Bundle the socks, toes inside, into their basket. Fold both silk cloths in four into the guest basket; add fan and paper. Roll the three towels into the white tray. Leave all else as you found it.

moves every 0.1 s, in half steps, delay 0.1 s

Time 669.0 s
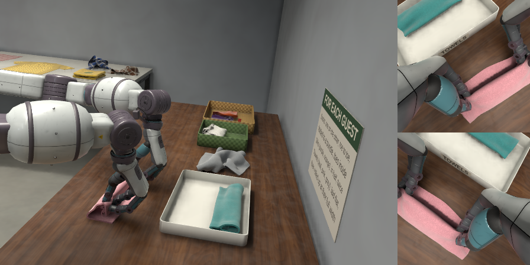C521 R455645479444581518582557499004t522536655i530559654m505562654e360580421 L462646524441580502423442527004t523459655i530435655m506436655e379598591

R512508499 L512506499
R507504500 L507504500
hold
hold
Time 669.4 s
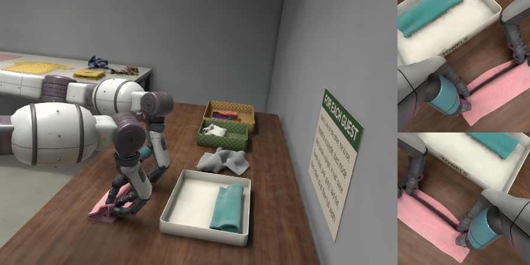C521 R457646479444581518582557499004t522536655i530559654m505562654e361581423 L464647523441580502423442527004t522459655i530435655m506436655e380597589

hold
R502498499498500491500t501520495i499495498m501499499 L502498499500498493500t500483495i499507497m500503498e496494521
R502498499495502484500t500509497i500511503m500510501 L503496500499498483500t499495497i499495499m500493499
R502494499494502479500t500497499i500522502m500517501e484480459 L503494500499498478500t499508499i499484500m500483501
R500492500494502479500t500492499i500526501m500520501 L500492500497498477500t499513499i500486499m500485500
